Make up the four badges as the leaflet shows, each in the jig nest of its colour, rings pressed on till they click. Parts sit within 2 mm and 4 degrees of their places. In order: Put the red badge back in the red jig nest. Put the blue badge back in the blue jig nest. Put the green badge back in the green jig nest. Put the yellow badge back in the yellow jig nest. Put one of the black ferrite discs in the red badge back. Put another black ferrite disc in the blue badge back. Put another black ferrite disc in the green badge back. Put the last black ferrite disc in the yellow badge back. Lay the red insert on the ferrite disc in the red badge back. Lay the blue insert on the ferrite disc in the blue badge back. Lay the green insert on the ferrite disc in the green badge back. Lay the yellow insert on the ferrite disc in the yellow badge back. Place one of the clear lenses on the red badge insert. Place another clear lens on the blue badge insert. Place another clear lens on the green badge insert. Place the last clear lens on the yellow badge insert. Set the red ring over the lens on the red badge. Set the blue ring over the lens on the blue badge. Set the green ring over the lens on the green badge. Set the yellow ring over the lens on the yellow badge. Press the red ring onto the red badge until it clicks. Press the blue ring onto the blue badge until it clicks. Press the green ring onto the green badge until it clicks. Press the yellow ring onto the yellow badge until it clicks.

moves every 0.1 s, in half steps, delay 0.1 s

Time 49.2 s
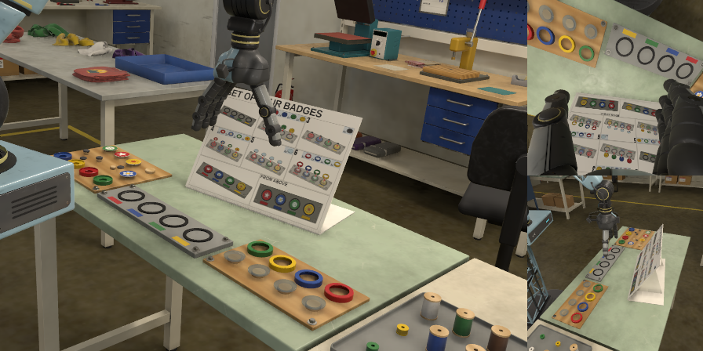C520 R494588580500600500412500548152t500408676i530590678m500590678r470590678e448446503

hold
Ri500503499r500503499
Ri500513494r500513494
Ri500520490r500520490
Ri500527483r500527483
Ri500521485r500521485
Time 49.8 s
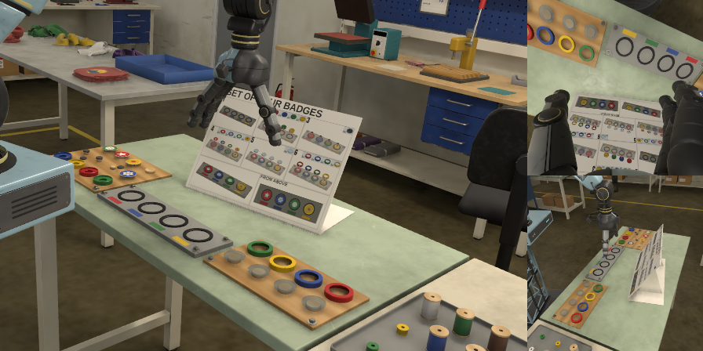C520 R494588580500600500412500548152t500408676i530606671m500590678r470606671e448446503

Ri500513490r500513490
Ri500507494r500507494
hold
hold
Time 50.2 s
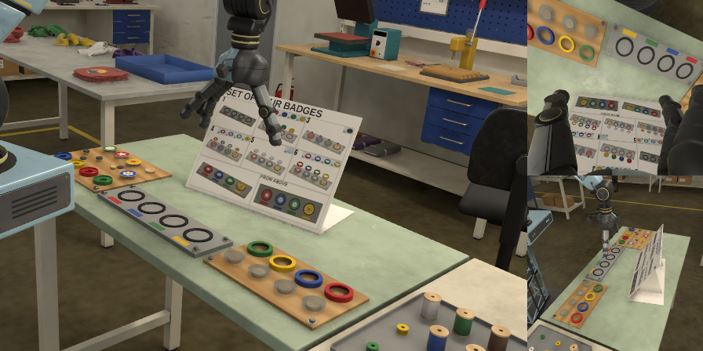C520 R494588580500600500412500548152t500407676i530624657m500590678r470624657e448446503

R493500504500498500500t500504500m500497500
R481500512500496500500t500507500m500493500
R464502526500492500500t500510500m500490500
R442502541500490500500t500510499m500490499
R425506551500490500500t500509499m500490499
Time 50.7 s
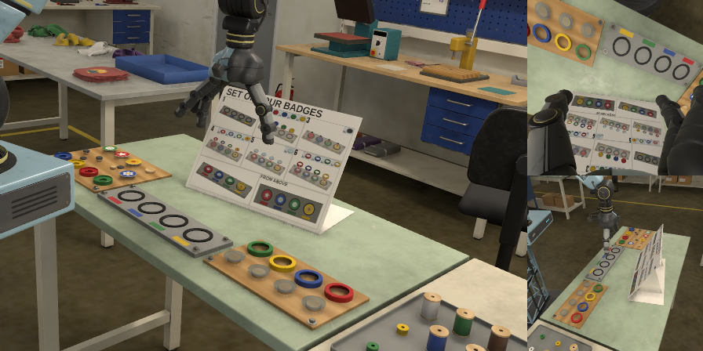C520 R488589584500600500410500545141t500416676i530625657m500581679r470625657e446446506

R413510557500490500500t500508500m500490500
R410516559500488500500t500507500m500490500
R410520559500488500500t500507500m500490500
R410524559500486500500t500507500m500489500
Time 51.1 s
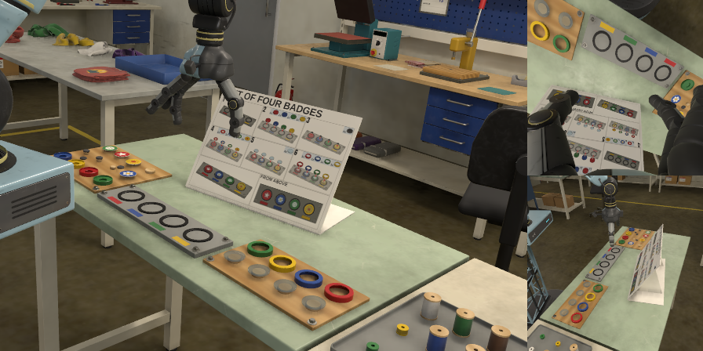C520 R469591597500600500407500537119t500426676i530625657m500568678r470625657e441447514

R410528559500486500500t500507500m500489500
R413530559501486501500t500508500m500489500
R413534559501486501500t500508500m500489500
R415538558501484501500t500509499m500489497
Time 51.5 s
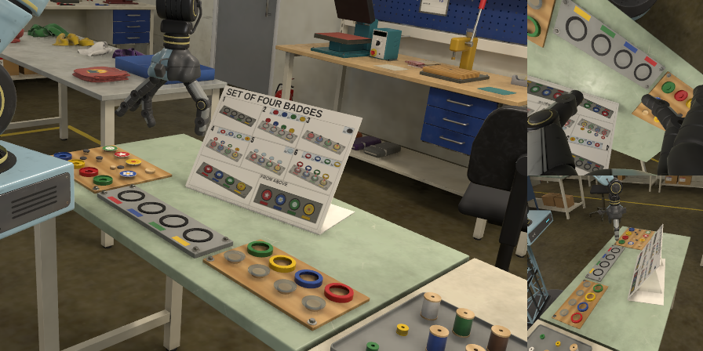C520 R450598610500600500404500527097t500434676i530625657m500554678r470625657e438452526

R415542555500484500500t500509500m500489492
R418544555500486500500t500509500m500492493
R418546555501486501500t500509500m500495493
R419548554503484500500t500509499m500496494
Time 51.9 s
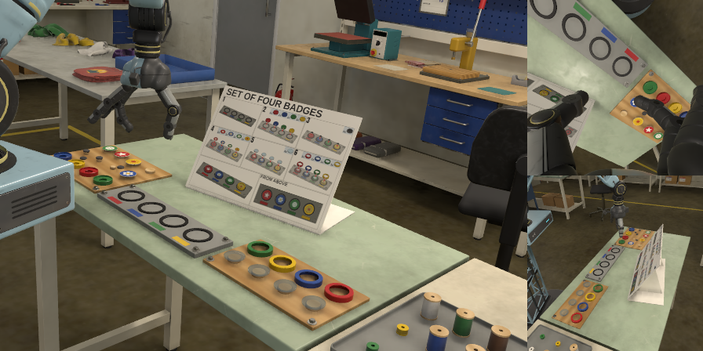C520 R434606621500600499402500517076t500443676i530625657m500542671r470625657e436458537

R420552553503484500500t500510495
R420554553503486500500t500511490m500499498
R420556553501486501500t500509494i500499501m500496499r500499501
R422560551501486501500t500509501i500494505m500486495r500494505
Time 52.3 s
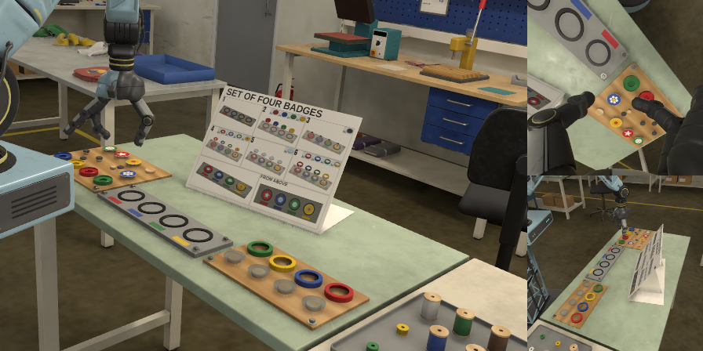C520 R414619634500600500400500505058t500457670i530625657m500537666r470625657e429470554

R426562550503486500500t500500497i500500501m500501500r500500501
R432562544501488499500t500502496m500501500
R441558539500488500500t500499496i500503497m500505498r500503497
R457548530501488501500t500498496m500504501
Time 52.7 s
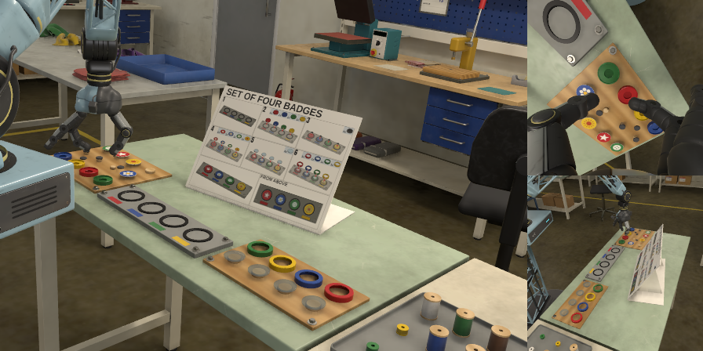C520 R400631644500600499400500496049t500461667i530623658m500534664r470623658e423480565

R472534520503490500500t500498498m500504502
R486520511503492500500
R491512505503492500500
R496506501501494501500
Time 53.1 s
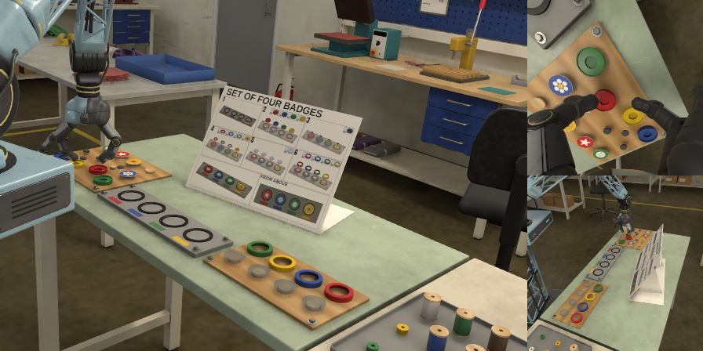C520 R392639649500600499401500488054t500461663i530624657m500538665r470624657e420488571

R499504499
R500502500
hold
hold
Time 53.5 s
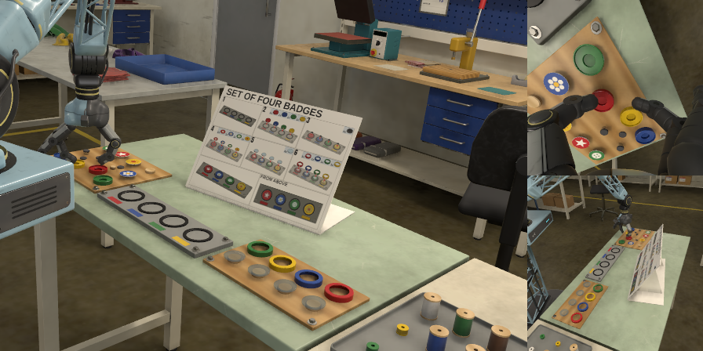C520 R392640649500600500401500485054t500460663i530625657m500538665r470625657e420489571

R501500501
R511500509
R519500518
R523500522
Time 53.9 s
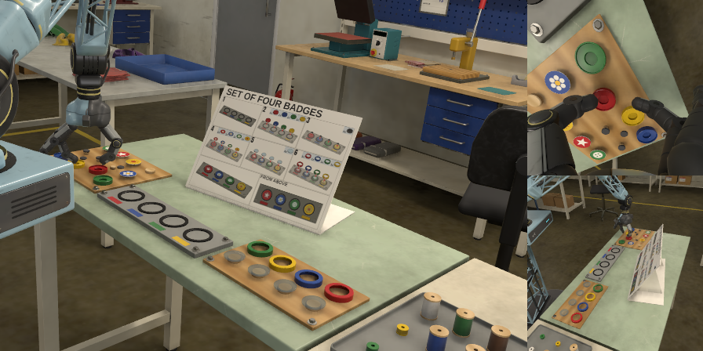C520 R393640650500600500401500485054t500460663i530625657m500538665r470625657e421490572

R522502521
R517504515
R510504507
R504504504
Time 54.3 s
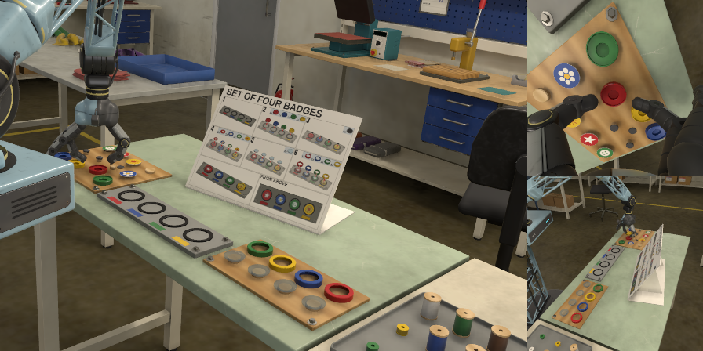C520 R397641654499600500401499485054t500460663i530625657m500538665r470625657e423493573

hold
hold
hold
hold
R500504500
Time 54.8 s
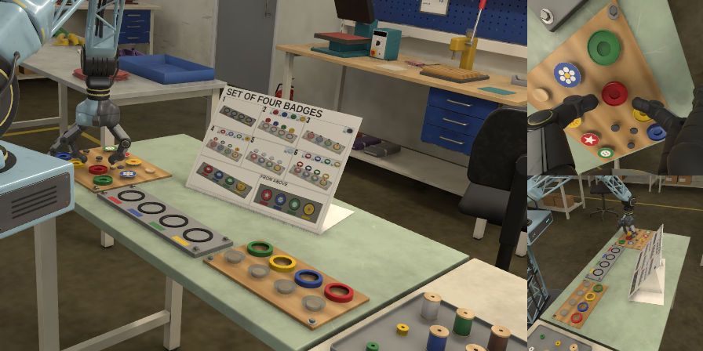C520 R397641655500600500401500485054t500460663i530625657m500538665r470625657e423493573

R501508501
R501510501
R501508501
R500508500
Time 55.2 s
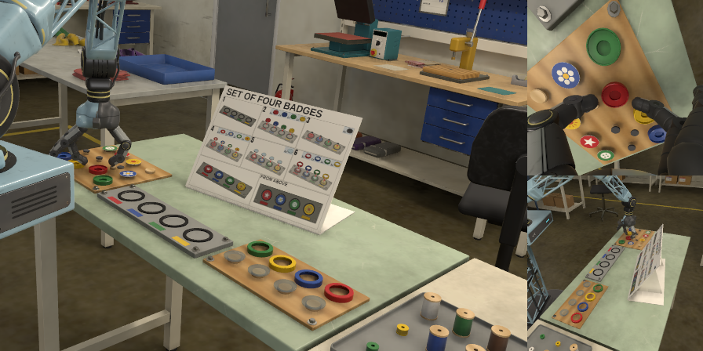C520 R398643655500600500401500485054t500460663i530625657m500538665r470625657e423495574

R501510499
R501510499
R500510500
R500508500
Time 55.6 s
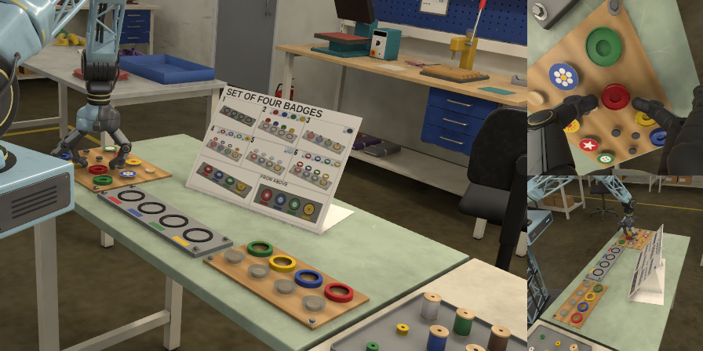C520 R398645655500600500401500485054t500460663i530625657m500538665r470625657e423496575

R500506500
R501504499
R501506499
R500506500
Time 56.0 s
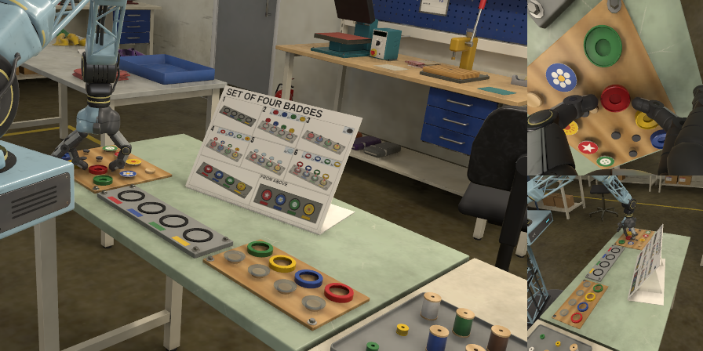C520 R398647655500600500401500485054t500460663i530625657m500538665r470625657e423497575

R500506500
R500500500
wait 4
Rt500500499
hold
R499498499t500502498m500499500
R496496498i500498502m500497499r500498503
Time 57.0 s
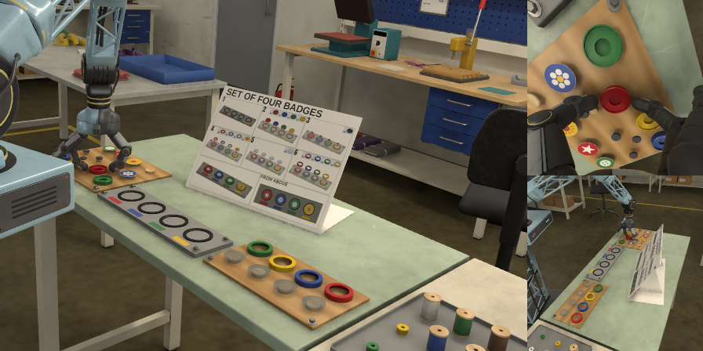C520 R398647655500600500401500485054t500460663i530625657m500538665r470625657e423497575

Rt500502499i500496503r500496503
Rt500502496i500501500m500498495r500501500
Rt500503496m500497495
Rm500497497
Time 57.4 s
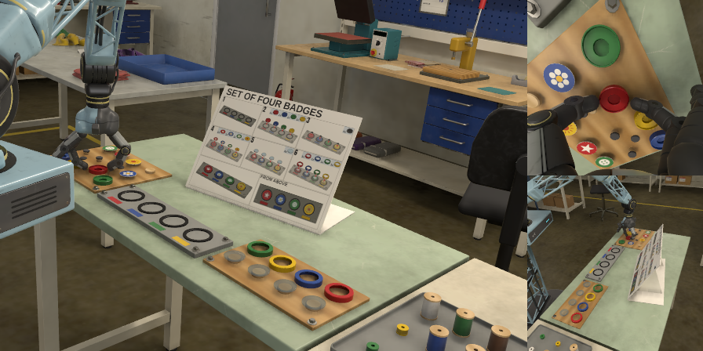C520 R397647655500600500401500485049t500463660i530623658m500535663r470622659e423497575

Rt500502499m500496499
Rt500502501m500495500
Rt500502501m500495500
Rt500498502m500499500r500499501
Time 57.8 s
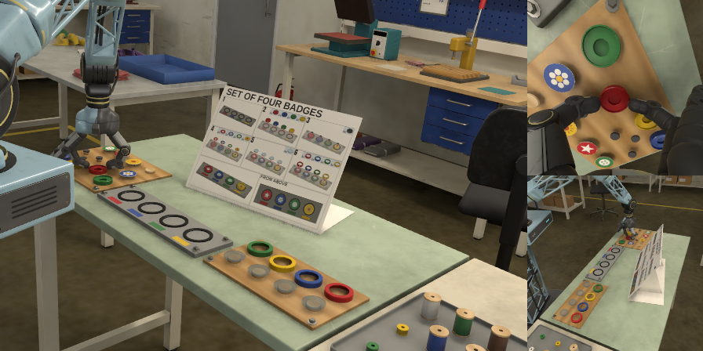C520 R397647655500600500401500485042t500465658i530624658m500530660r470625656e423497575

Rt500499501i500498501m500498499r500496504
Rt500500499i500497503m500498499r500495505
Ri500497503m500498499r500495504
Ri500499501
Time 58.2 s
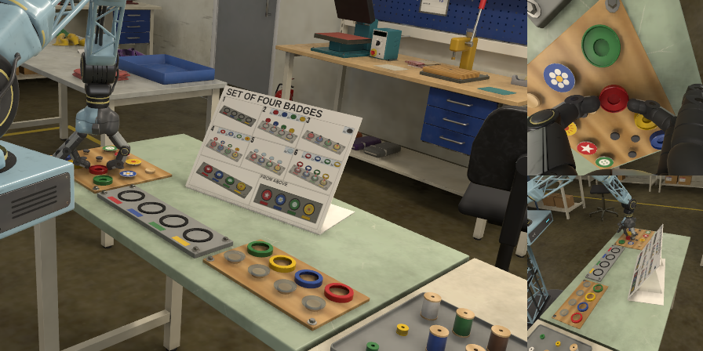C520 R397647655500600500401500485042t500464658i530619662m500529660r470621660e423497575

R500498500r500499501
R500494500
R500490500i500499501
R501488499
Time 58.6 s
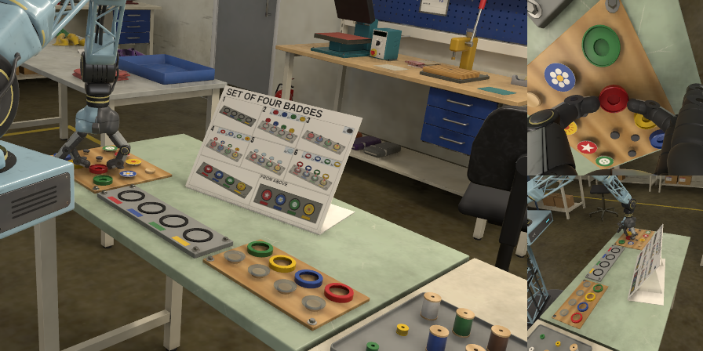C520 R397646655500600500401500485042t500464658i530619662m500529660r470618663e423496575

R501486499
R500482500
R500484500
hold
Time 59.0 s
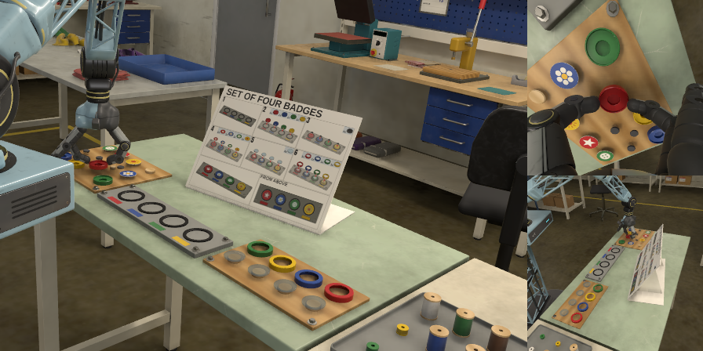C520 R397642655500600500401500485042t500464658i530618663m500529660r470618663e423494574

R500498500
hold
hold
R504494496
R509488489
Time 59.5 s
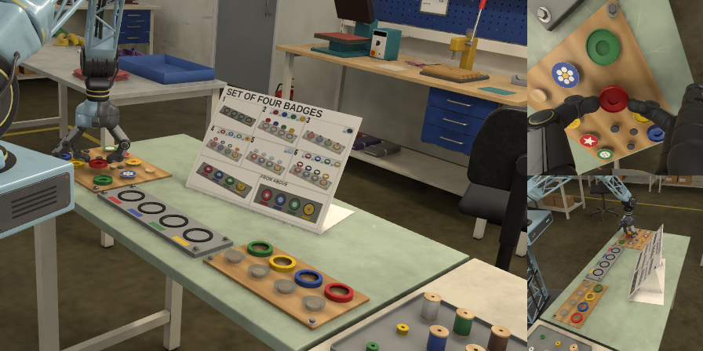C520 R397642655500600500401500485042t500464658i530618663m500529660r470618663e423494574

R521486472
R536488450
R550490434
R559494423m500498499
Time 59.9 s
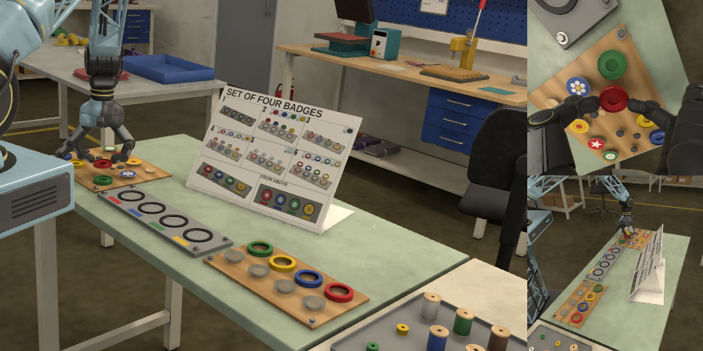C520 R405639645500600500401500485042t500464658i530618663m500529660r470618663e428486567

R562498417499500499500
R564500416
R564500416
R562502417
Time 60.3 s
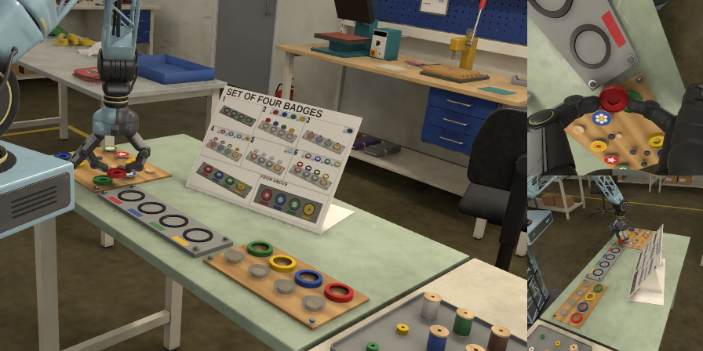C520 R419639627501600500401501485042t500464658i530618663m500529660r470618663e435477558

R553506428
R541512445
R527514464
R513516482
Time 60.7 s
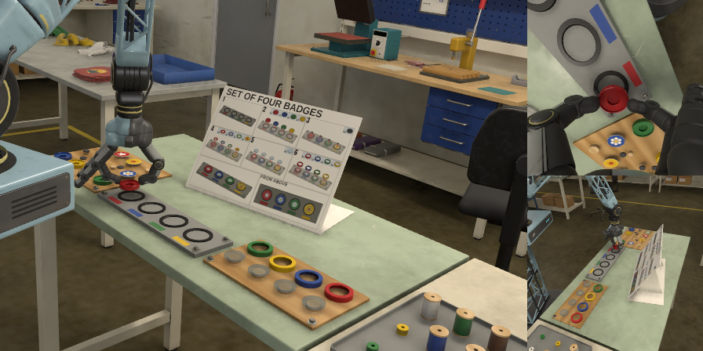C520 R428641614500600500401500485042t500464658i530618663m500529660r470618663e440474553

R504514493
R501510499
hold
hold
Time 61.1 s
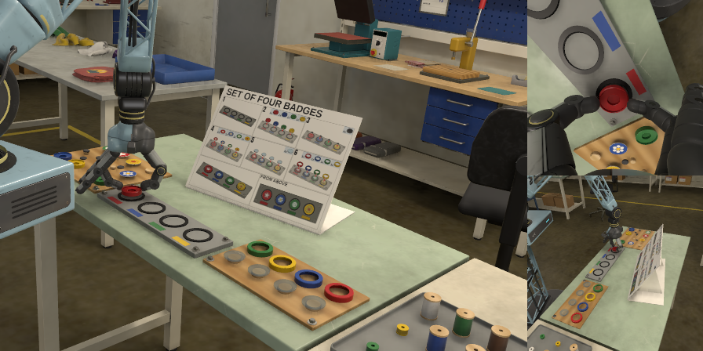C520 R429644613500600500401500485042t500464658i530618663m500529660r470618663e440475554

R500500500
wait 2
R500502500
R499506501
R500508500
R500508500
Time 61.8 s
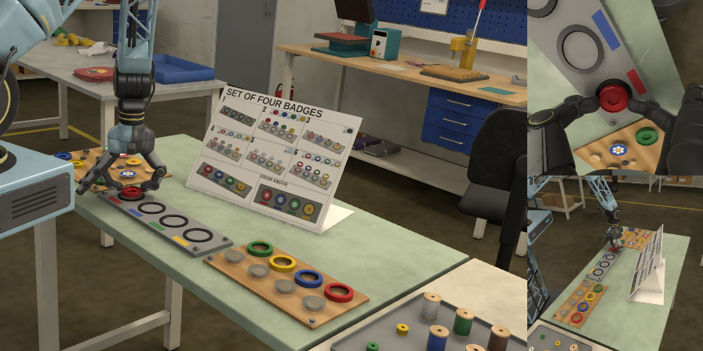C520 R428645614500600500401500485042t500464658i530618663m500529660r470618663e440476554

R499506499
R499506499
R500504500
R500504500t500501500
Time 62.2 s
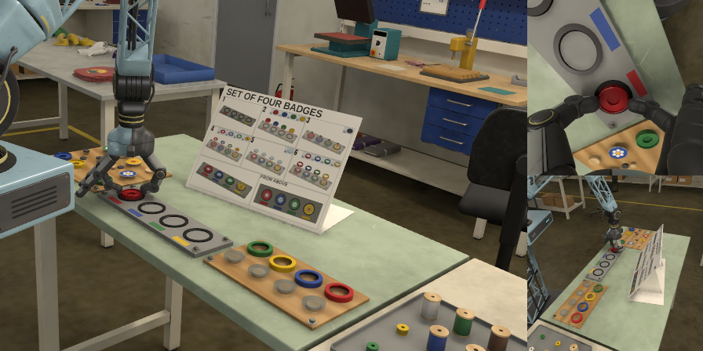C520 R428646613500600500401500485042t500464658i530618663m500529659r470618663e440477555

R500502500m500499500
R500500500t500500501m500500501
R501498499m500501500
Rt500499501m500502500
R500498500t500499502m500503500
Rt500498503i500503497m500506503r500503497
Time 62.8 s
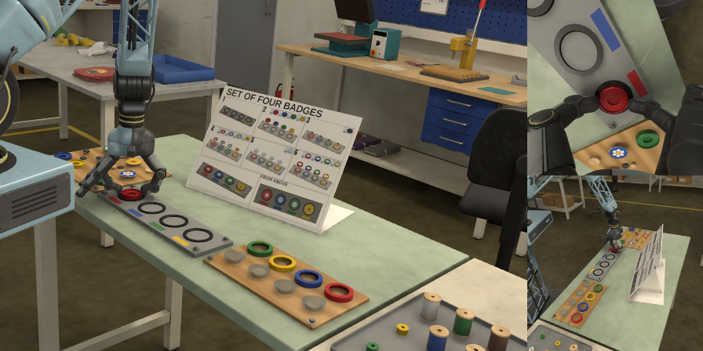C520 R429646613500600500401500485045t500463659i530618663m500531659r470618663e440477555

R500498500t500499502i500505496r500505496
hold
Rt500500499
Ri500505496r500505496
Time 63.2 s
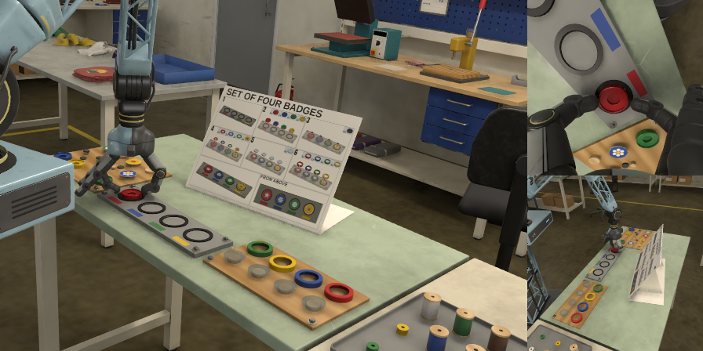C520 R429646613500600500401500485050t500462661i530621661m500535662r470621661e440477555

R500498500
R500486500
R499476501t500498502m500502502
R491474508500494500500t500499502m500503503
